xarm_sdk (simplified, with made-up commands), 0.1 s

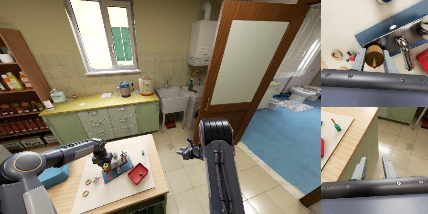R 561 -225 140, 64 43 -64, 56 -83 0, 34. L 544 302 88, 1 0 -100, -5 -100 0, 36. Base. Camera 63 -12 822, 85 -12 -51, -13 -99 0
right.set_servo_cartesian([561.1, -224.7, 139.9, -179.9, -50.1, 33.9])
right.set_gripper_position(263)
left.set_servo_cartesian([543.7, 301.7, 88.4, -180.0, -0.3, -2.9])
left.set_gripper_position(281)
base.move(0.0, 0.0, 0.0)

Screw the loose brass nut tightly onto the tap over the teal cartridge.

right.set_servo_cartesian([561.1, -224.6, 139.9, -180.0, -50.1, 34.0])
left.set_servo_cartesian([543.6, 302.1, 88.6, -180.0, -0.3, -2.4])
left.set_gripper_position(381)
